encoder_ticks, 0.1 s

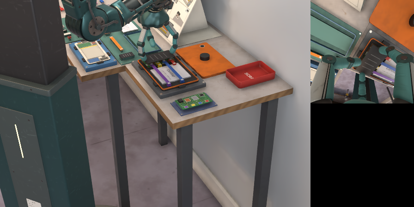R joints 23 4 97 38 -87 110, 422 -68 49, 1 0 -100, -64 -76 -1, 66, tips 0 -12 135, 48 28 152, -49 28 152. Torso joints 770. Base. Camera -898 -744 836, 74 38 -56, 44 -90 -4
2304,2088,3151,2481,1060,3301,66,0,-12,135,48,28,152,-49,28,152,770,0,0,2048

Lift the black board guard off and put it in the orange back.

2303,2088,3157,2479,1056,3305,51,0,-12,135,-1,0,133,0,0,132,770,0,0,2048
